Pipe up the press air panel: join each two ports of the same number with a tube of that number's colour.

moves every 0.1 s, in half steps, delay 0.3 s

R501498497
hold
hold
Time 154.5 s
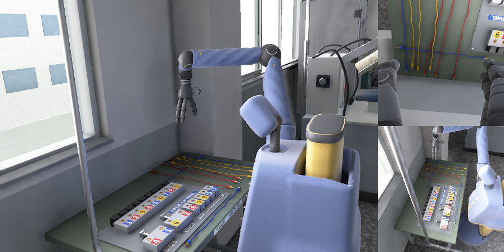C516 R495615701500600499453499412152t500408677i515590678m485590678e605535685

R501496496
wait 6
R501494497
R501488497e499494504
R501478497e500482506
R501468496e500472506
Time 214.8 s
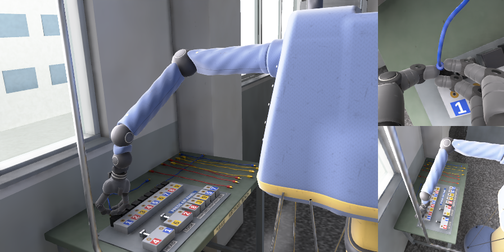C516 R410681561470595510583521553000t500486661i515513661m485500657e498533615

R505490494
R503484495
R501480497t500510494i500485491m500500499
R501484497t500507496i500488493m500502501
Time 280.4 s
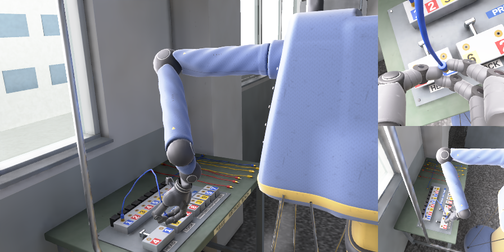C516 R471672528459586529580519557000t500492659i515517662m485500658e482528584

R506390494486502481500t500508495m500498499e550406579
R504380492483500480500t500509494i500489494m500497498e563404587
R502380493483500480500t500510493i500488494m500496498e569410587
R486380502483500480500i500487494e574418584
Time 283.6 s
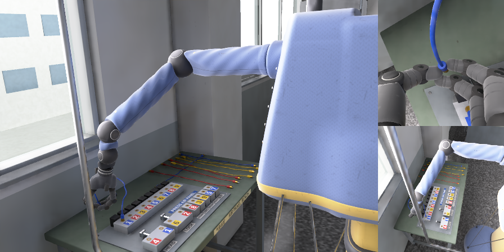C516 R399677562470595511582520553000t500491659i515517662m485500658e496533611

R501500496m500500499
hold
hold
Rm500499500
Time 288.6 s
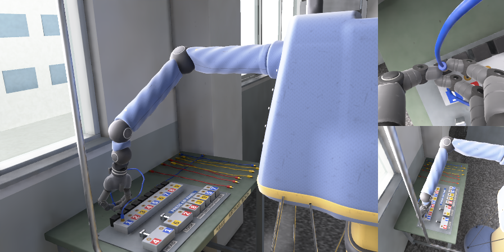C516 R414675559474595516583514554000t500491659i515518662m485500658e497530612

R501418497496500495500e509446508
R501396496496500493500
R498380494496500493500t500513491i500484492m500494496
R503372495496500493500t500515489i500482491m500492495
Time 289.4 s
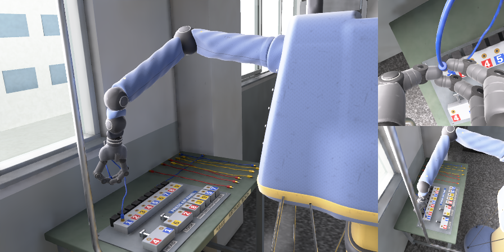C516 R415638559479597512584511554000t500491659i515518662m485499658e503504616

R581418452
R599444440499500496500
R609466433e516472503
R613482433e510476497
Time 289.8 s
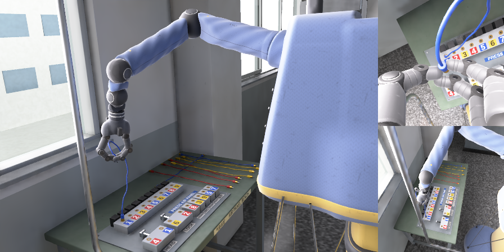C516 R427616552483598509584509553000t500492658i515517662m485498657e510490619

R613492431
R611504434501500497500
R602534439503502501500
R590564447506502505500e459532469
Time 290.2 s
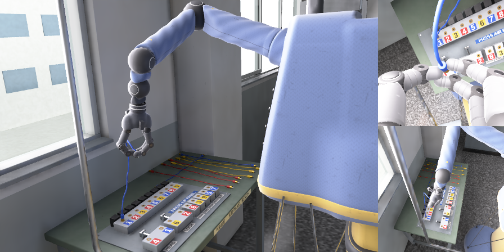C516 R452611538483598509584510553000t500492658i515517662m485498657e513484619

R563594461506500506500e446556460
R537610476507500510500e442578461
R521618487508500512500t500519485i500479488m500489492e444590461
R516620491508500512500t500521484i500477487m500488491e447596458
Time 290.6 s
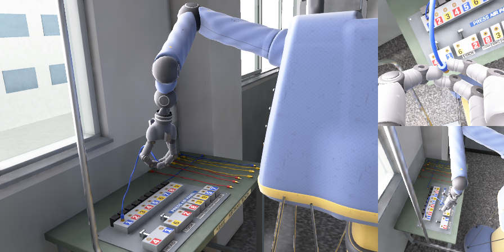C516 R470624528479597512584511553000t500492658i515517662m485498657e504490611

R510616493509500514500e453598456
R507612496509500514500e458600452
R500602500512500513500e461588447
R491588505515498514500
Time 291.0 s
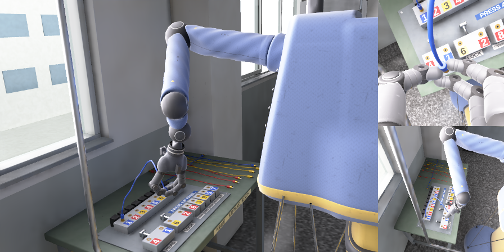C516 R473651526470594518583516554000t500492658i515517662m485498657e491511601

R487566506516498512500
R487544506513500508500
R491520505508500506500
Rt500520485i500478488m500489492
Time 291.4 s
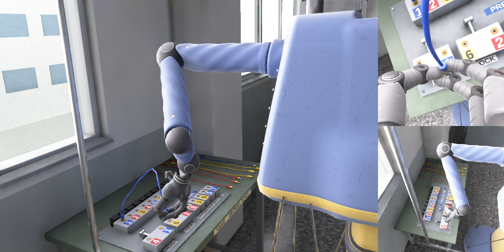C516 R472671527461588526580519556000t500492658i515517662m485498657e483528587

Rt500518486i500480489m500490493
Rt500515489i500482491m500493495
Rt500512492i500485493m500495497
Rt500510493i500487494m500497498
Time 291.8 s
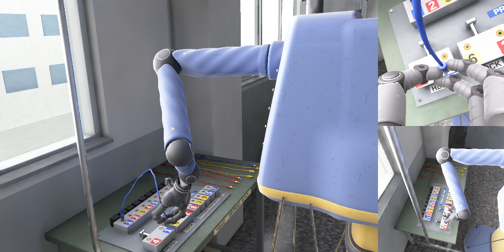C516 R470674528459586529580519557000t500492658i515517662m485498657e481531584

hold
hold
hold
hold
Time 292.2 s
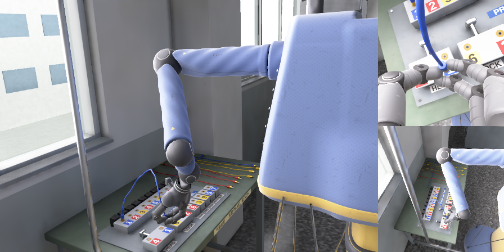C516 R470674528459586529580519557000t500492659i515517662m485499658e481531584

hold
hold
hold
hold
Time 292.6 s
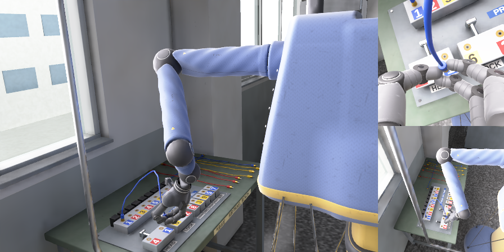C516 R470674528459586529580519557000t500491659i515517662m485499658e481531584

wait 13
R490506507501500502500
R480514517501500504500
R474518523503500503500
R472518523504500505500
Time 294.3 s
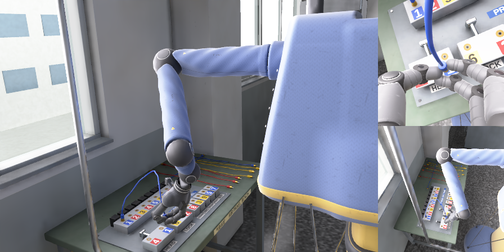C516 R469674529459586529580519557000t500491659i515517662m485499658e482531585

R481518514
R493516504t500511492
R497512499
R501506497
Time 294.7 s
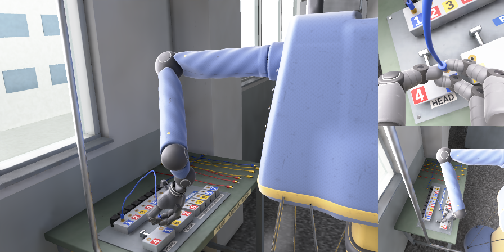C516 R464679534456584531579520557000t500491659i515517662m485499658e483534588

R501502497
R501504497
R501504497
R501504497
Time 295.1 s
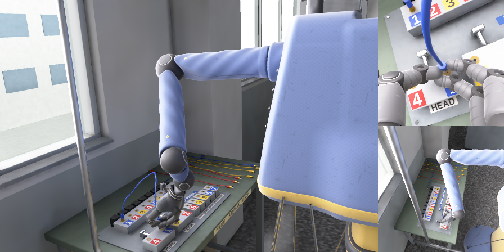C516 R463681534456584531579520557000t500491659i515517662m485499658e483536588

R501504496
R501504496
R502502499e501500504
R504504501e499498504
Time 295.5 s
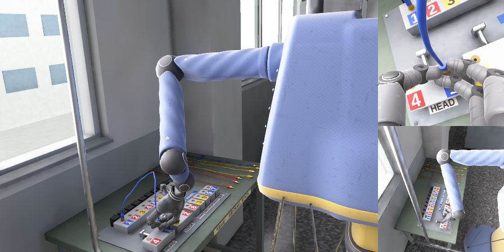C516 R463683534456584531579520557000t500491659i515517662m485499658e483537588

R504504499t500513490i500486493m500494496e502504506
R501504496t500516488i500484492m500492495
Rt500518487i500482492m500491494
R502506499t500519485i500481491m500489493
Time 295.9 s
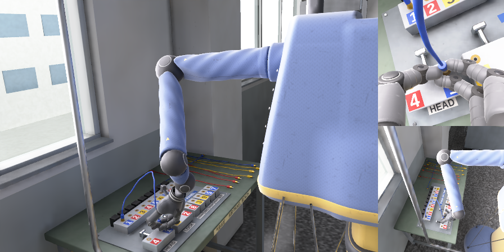C516 R463683534456584531579520557000t500491659i515517661m485499658e483537587

Rt500521483i500479489m500488491
R503504497t500522482i500478488m500488491
Ri500478489
hold
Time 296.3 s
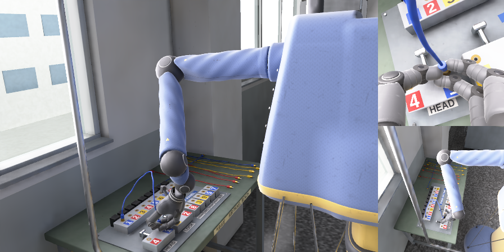C516 R463684534456584531579520557000t500492658i515517661m485498657e483538587

hold
hold
hold
R502502499
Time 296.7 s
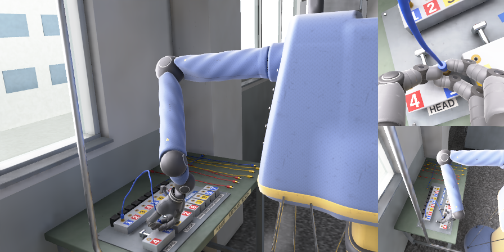C516 R463684534456584531579520558000t500492658i515517661m485498657e483538587

R501500502
R499500498
R498502494
R501502496
R506504498
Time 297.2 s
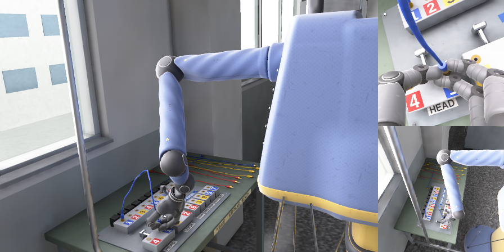C516 R463684534456584531579520557000t500492658i515517661m485498657e483538588

hold
R503504497
hold
hold
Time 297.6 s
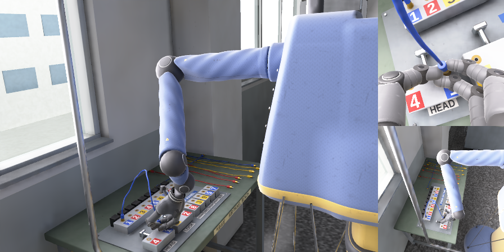C516 R463684534456584531579520557000t500492658i515517661m485498657e483538587

hold
hold
hold
R503498497
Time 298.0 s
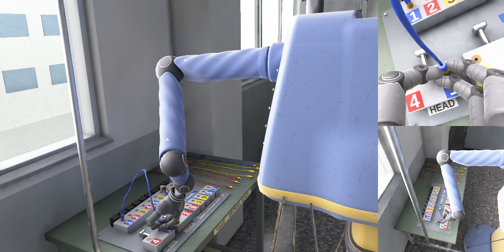C516 R463684534456584531579520558000t500492658i515517661m485498657e483538587

R503490497
R505482494
R507476489t500520484i500480491m500489493
R517470482499500498500t500517487i500482493m500491495
